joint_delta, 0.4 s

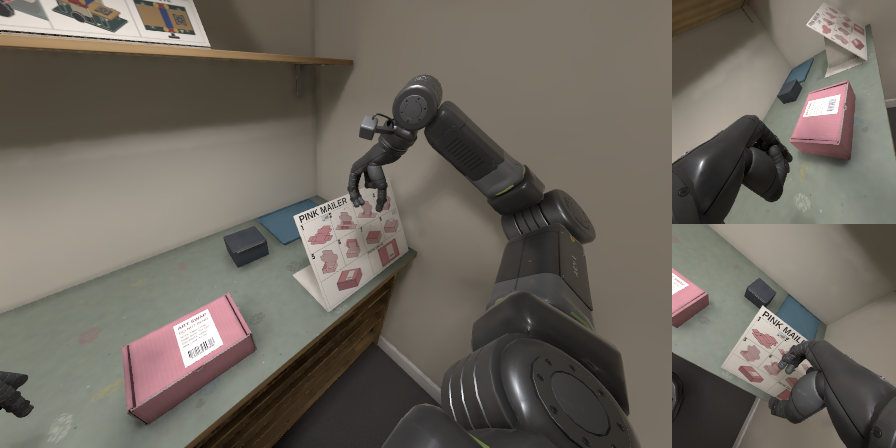R joints 104 83 -66 109 91 -101 26, 368 -421 338, -20 0 -98, 98 -1 -20, 45, tips 15 17 124, 24 77 126, 7 76 125, -10 40 66, -21 39 59. L joints 68 70 -65 118 89 -43 -8, 454 198 177, 17 -20 -97, -61 75 -26, 0, tips 21 -44 81, 17 -48 125, 6 -44 75, -10 -41 66, -22 -39 59. Torso joints 283. Base. Head -41 33. Camera 82 -59 591, 61 -56 -57, -66 -75 3

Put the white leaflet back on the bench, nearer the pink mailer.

R501508506521514493516500t500500500m500500501r500500500l501500500 L500500500500499500500500t500500500i499500500m500500500r500500500l500500500 B500500500
